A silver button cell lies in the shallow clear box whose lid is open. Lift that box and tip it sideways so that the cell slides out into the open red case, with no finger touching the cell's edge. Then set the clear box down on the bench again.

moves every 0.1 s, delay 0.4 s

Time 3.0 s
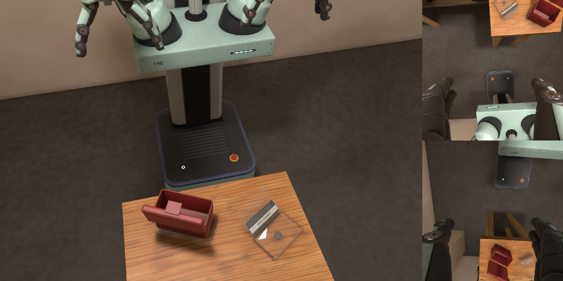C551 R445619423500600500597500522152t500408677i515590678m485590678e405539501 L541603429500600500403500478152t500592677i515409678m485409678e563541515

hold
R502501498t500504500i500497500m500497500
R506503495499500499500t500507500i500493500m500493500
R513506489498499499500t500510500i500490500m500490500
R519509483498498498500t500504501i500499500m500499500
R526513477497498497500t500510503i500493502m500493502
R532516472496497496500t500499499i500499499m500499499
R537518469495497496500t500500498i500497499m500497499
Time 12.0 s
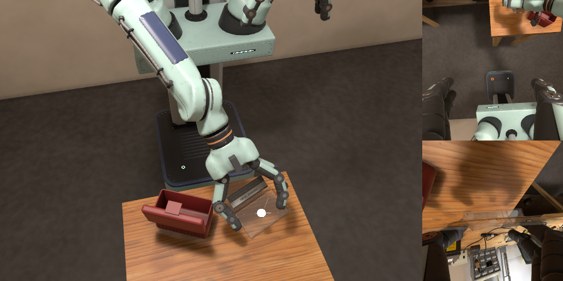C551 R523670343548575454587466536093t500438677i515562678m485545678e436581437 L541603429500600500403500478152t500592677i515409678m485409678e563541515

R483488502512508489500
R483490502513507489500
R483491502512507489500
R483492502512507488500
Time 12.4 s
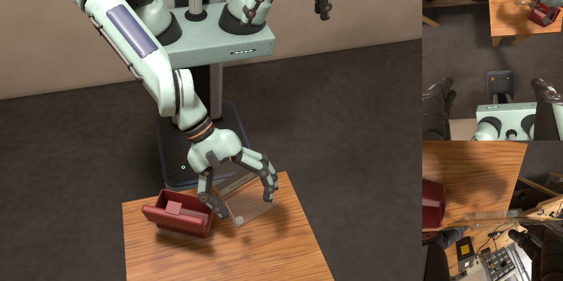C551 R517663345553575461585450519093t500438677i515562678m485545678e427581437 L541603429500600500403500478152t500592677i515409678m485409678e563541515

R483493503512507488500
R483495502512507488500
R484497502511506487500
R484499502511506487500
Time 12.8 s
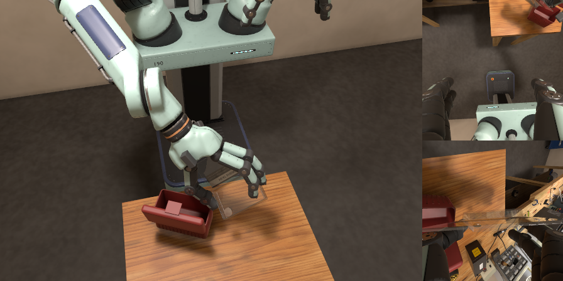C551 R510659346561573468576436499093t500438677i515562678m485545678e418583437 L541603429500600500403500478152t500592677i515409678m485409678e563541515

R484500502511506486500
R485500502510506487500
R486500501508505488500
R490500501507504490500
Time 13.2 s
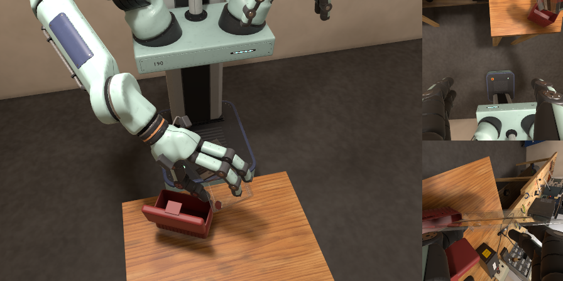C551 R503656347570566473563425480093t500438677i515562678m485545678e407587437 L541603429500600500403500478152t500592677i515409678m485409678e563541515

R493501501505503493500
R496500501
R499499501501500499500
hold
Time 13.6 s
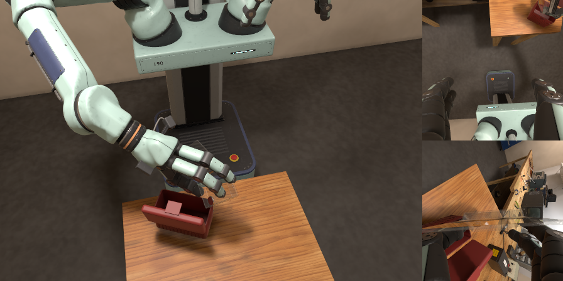C551 R497656347579556475546419464093t500438677i515562678m485545678e397593438 L541603429500600500403500478152t500592677i515409678m485409678e563541515

hold
hold
R498501500501501498500
R496501500502502496500
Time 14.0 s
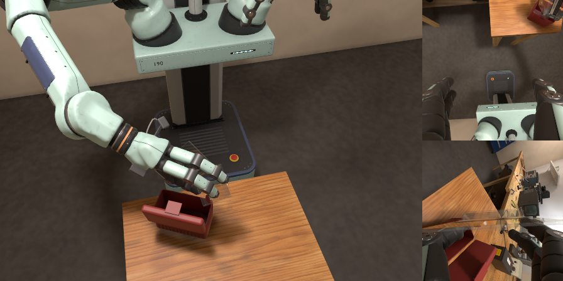C551 R495656348582552476539418458093t500438677i515562678m485545678e394596438 L541603429500600500403500478152t500592677i515409678m485409678e563541515

R493501501504503493500
R492501501505503491500
R489503501507504488500
R488504501508505486500
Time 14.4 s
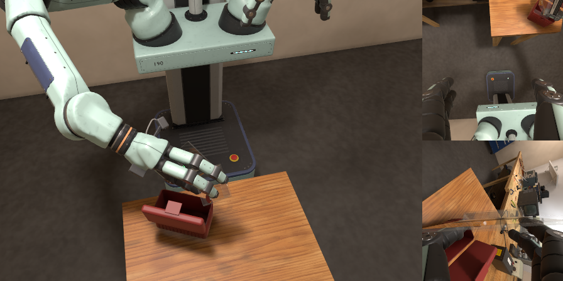C551 R494656348583550476537418456093t500438677i515562678m485545678e392597438 L541603429500600500403500478152t500592677i515409678m485409678e563541515

R489504500507506485500
R490503500506506486500
R491503500505505486500
R493503500503505487500
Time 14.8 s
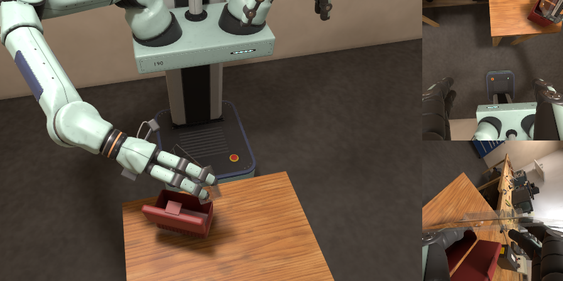C551 R491657348588540475523418448093t500438677i515562678m485545678e387602439 L541603429500600500403500478152t500592677i515409678m485409678e563541515

R494503500503505488500
R495502501502504489500
R495501501502503489500
R496501501501503489500
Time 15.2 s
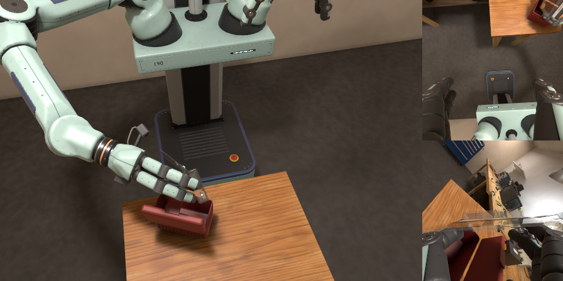C551 R487658348592524470502420440093t500438677i515562678m485545678e378615440 L541603429500600500403500478152t500592677i515409678m485409678e563541515

R498501501501503490500
R498501502501503492500
R498500501501503493500
R499500501500502495500
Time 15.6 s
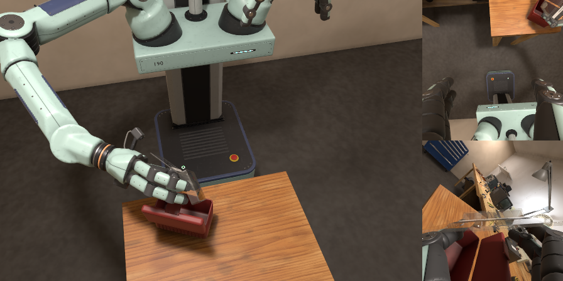C551 R484658348593508465483424438093t500438677i515562678m485545678e370631443 L541603429500600500403500478152t500592677i515409678m485409678e563541515

hold
R500500500
hold
hold
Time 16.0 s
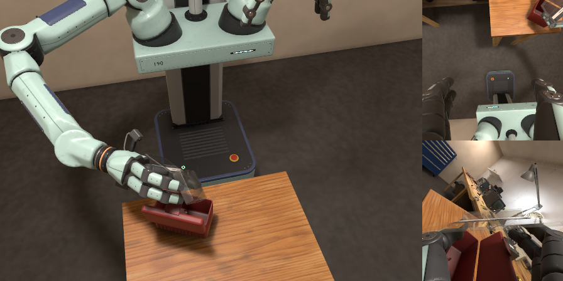C551 R484658348592499461473427438093t500438677i515562678m485545678e368640445 L541603429500600500403500478152t500592677i515409678m485409678e563541515

hold
hold
hold
hold
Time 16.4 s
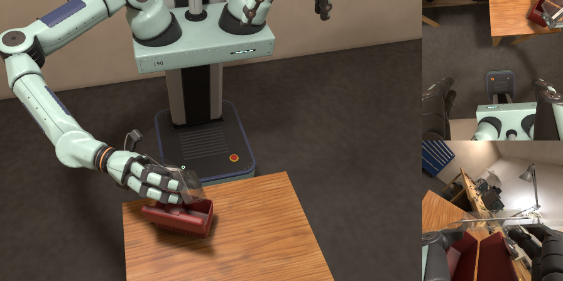C551 R484658348592499461473427438093t500438677i515562678m485545678e368641445 L541603429500600500403500478152t500592677i515409678m485409678e563541515

hold
hold
hold
hold
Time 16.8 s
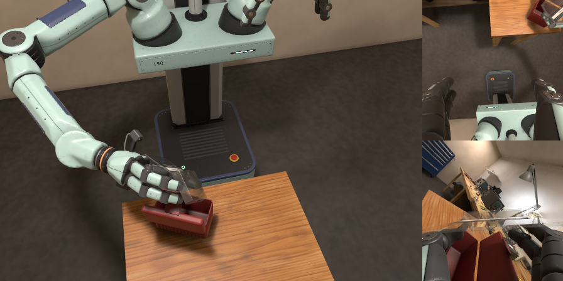C551 R484658348592499461473427438093t500438677i515562678m485545678e368641445 L541603429500600500403500478152t500592677i515409678m485409678e563541515

hold
R501500500500499502500
R502499500500498505500
R503498499499497509500
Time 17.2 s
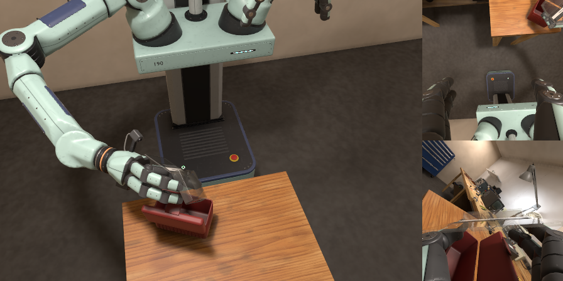C551 R484658348592499461473427438093t500438677i515562678m485545678e368641445 L541603429500600500403500478152t500592677i515409678m485409678e563541515

R504498499498496513500
R506498499498494516500
R508497499497493517500
R510495499495493518500
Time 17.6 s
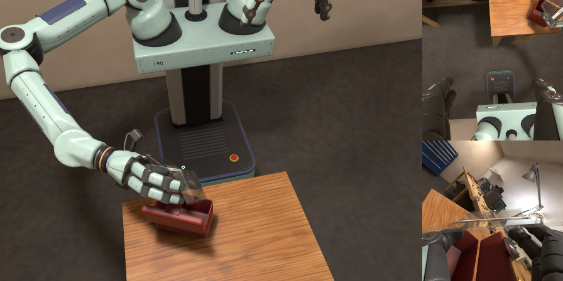C551 R484658348593503463478425437093t500438677i515562678m485545678e369637445 L541603429500600500403500478152t500592677i515409678m485409678e563541515

R510495500494494518500
R511495500493494517500
R512496500493494517500
R514496500492494517500
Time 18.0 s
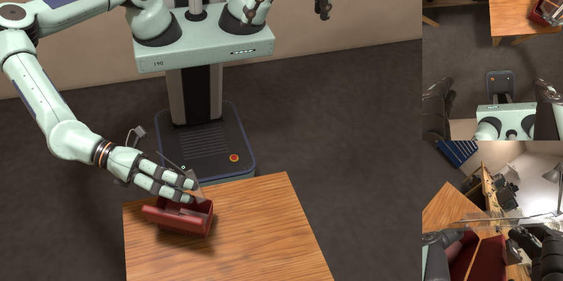C551 R487657348592526471504419441093t500438677i515562678m485545678e378615440 L541603429500600500403500478152t500592677i515409678m485409678e563541515

R515496499491494516500
R516497499490494515500
R516498498490494515500
R516499498489493515500
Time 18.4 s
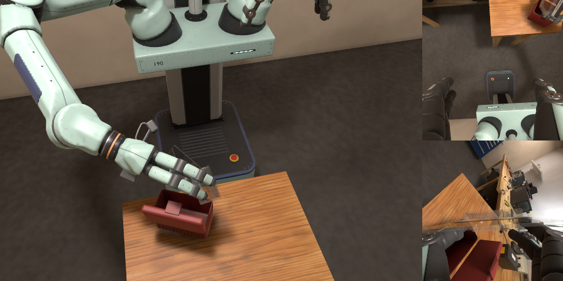C551 R492656348586545475529417452093t500438677i515562678m485545678e388601438 L541603429500600500403500478152t500592677i515409678m485409678e563541515

R517499499489493515500
R518501499489493515500
R517501498489494514500
R517503498488494513500
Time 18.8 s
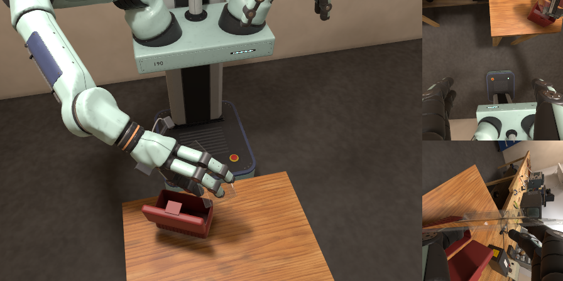C551 R498656347578557476548419466093t500438677i515562678m485545678e397593437 L541603429500600500403500478152t500592677i515409678m485409678e563541515

R518505498488493513500
R518507498488492513500
R518508497487492513500
R518510498487493512500
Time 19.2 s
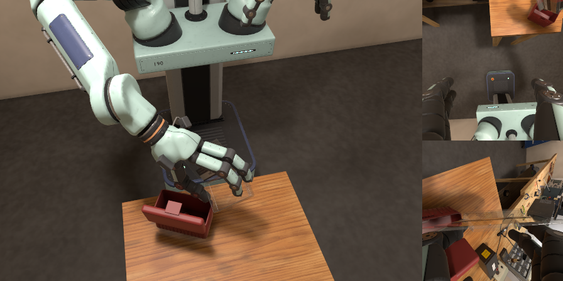C551 R506657346567569472569428488093t500438677i515562678m485545678e411585437 L541603429500600500403500478152t500592677i515409678m485409678e563541515

R518511498487492511500
R518513498487492511500
R518515497487492511500
R518516497487492511500
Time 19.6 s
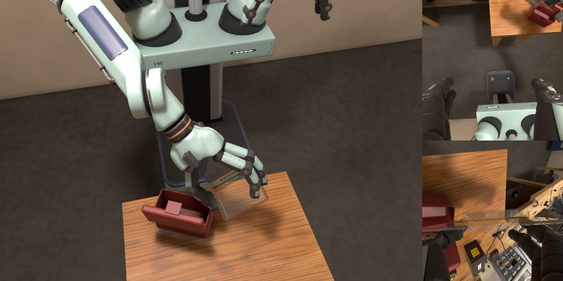C551 R512660345558574467580440507093t500438677i515562678m485545678e420583437 L541603429500600500403500478152t500592677i515409678m485409678e563541515

R518518497486491511500
R519520497486491511500
R520521497487490510500
R520518498488489508500
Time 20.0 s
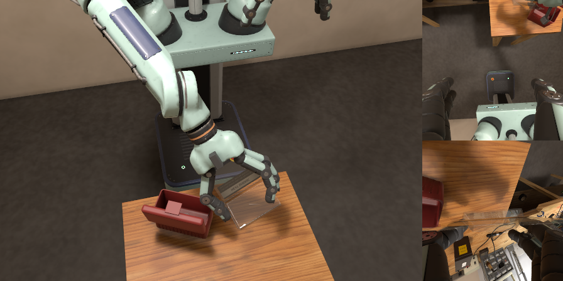C551 R520666344551576459586457527093t500438677i515562678m485545678e430582436 L541603429500600500403500478152t500592677i515409678m485409678e563541515

R519518498489489507500
R519519497490490506500
R518522495491491505500
R513523493495494503500
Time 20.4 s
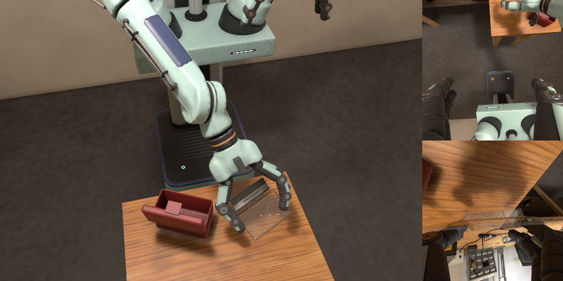C551 R528675343547574452585477547093t500438677i515562678m485545678e442583436 L541603429500600500403500478152t500592677i515409678m485409678e563541515

R507522493498497501500
R503517494499500500500
R502511496
R502505498
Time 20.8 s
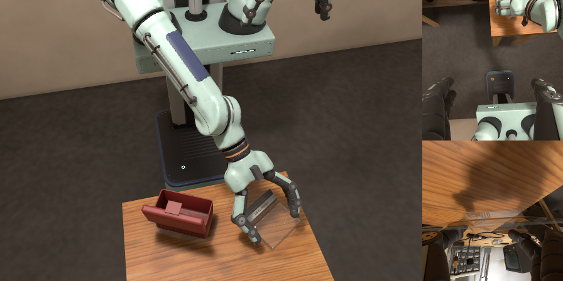C551 R537684341548571449578491562093t500438677i515562678m485545678e451591433 L541603429500600500403500478152t500592677i515409678m485409678e563541515

hold
R499500500
hold
Rt500509500i500487500
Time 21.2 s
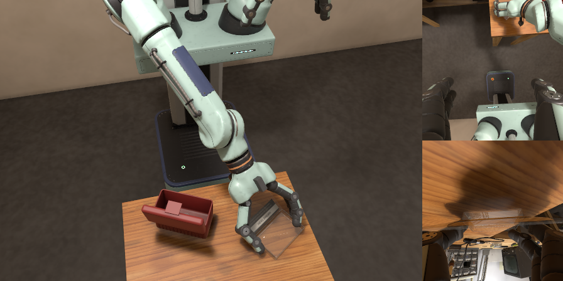C551 R538690338548571448578492562093t500438677i515562678m485545678e453595432 L541603429500600500403500478152t500592677i515409678m485409678e563541515

Rt500503500i500495500
Rt500499500i500501500
Rm500501500
Rt500499500m500502500
Rt500499500i500501500
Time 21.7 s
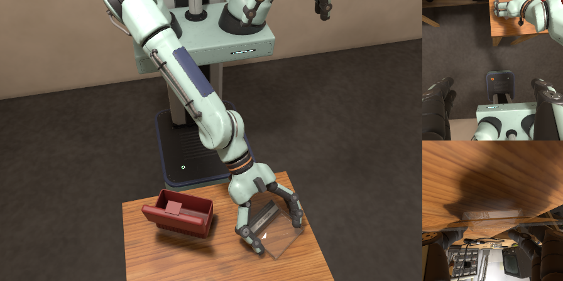C551 R538690338548571448578492562094t500438677i515563678m485545678e454595432 L541603429500600500403500478152t500592677i515409678m485409678e563541515

Rt500497500i500503500m500504500
Rt500494500i500507500m500509500
Rt500492500i500509500m500515500
Rt500491500i500510500m500520500
Ri500507500m500518500
Rt500497500i500503500
Rt500501500
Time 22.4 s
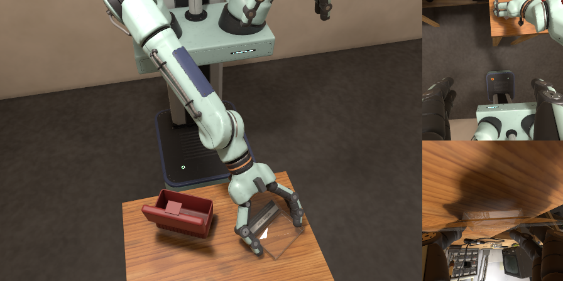C551 R538690338548571448578492562102t500434677i515567678m485549678e453595432 L541603429500600500403500478152t500592677i515409678m485409678e563541515

Rt500501500i500498500
R500499500
R499496501i500497500
R498491503i500497500
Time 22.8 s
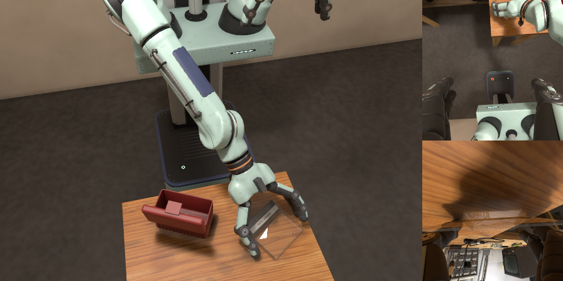C551 R538690338548571448578492562125t500426677i515577678m485570678e454595432 L541603429500600500403500478152t500592677i515409678m485409678e563541515

R495484507
R492478512
R487471518
R484467523
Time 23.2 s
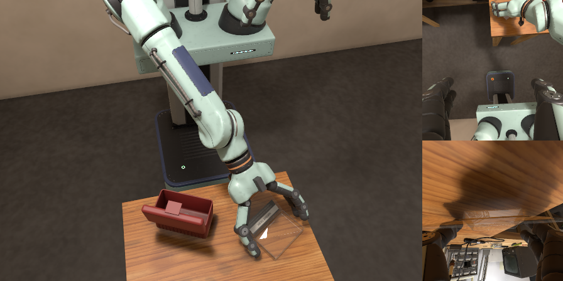C551 R537689339548571448578492562124t500426677i515574678m485571678e453595432 L541603429500600500403500478152t500592677i515409678m485409678e563541515

R483465523
R484467521
R488475515
R493485510
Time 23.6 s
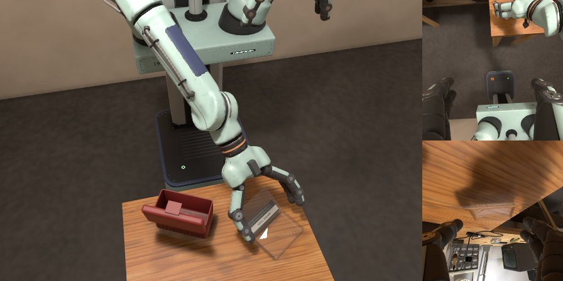C551 R533679345548570448578492562123t500426677i515573678m485571678e450585436 L541603429500600500403500478152t500592677i515409678m485409678e563541515

R497494505
hold
R500500500
hold
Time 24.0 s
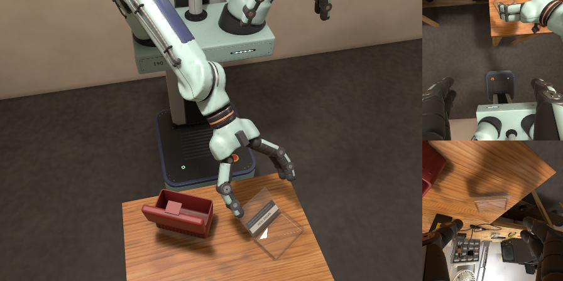C551 R527666353548571448578492562123t500426677i515573678m485571678e443570445 L541603429500600500403500478152t500592677i515409678m485409678e563541515

hold
hold
hold
hold
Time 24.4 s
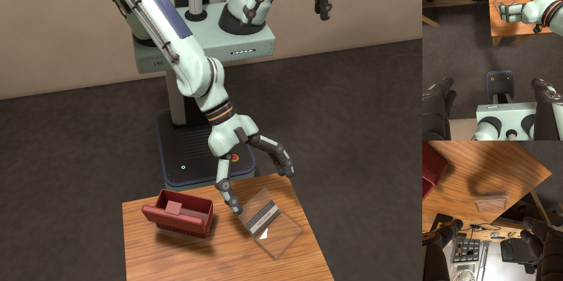C551 R527665353548571448578492562123t500426677i515573678m485571678e442570445 L541603429500600500403500478152t500592677i515409678m485409678e563541515

hold
hold
hold
hold
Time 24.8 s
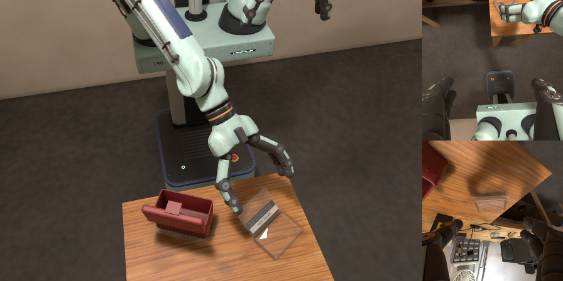C551 R527665353548571448578492562123t500426677i515573678m485571678e442570445 L541603429500600500403500478152t500592677i515409678m485409678e563541515

hold
hold
hold
hold
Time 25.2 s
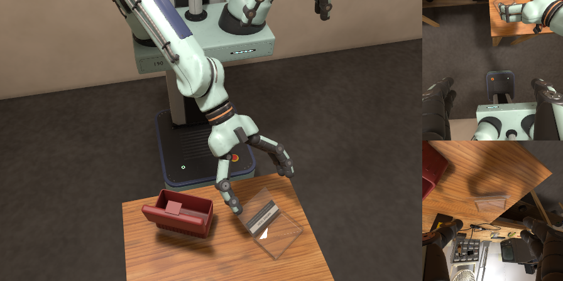C551 R527665353548571448578492562123t500426677i515573678m485571678e442570445 L541603429500600500403500478152t500592677i515409678m485409678e563541515

done
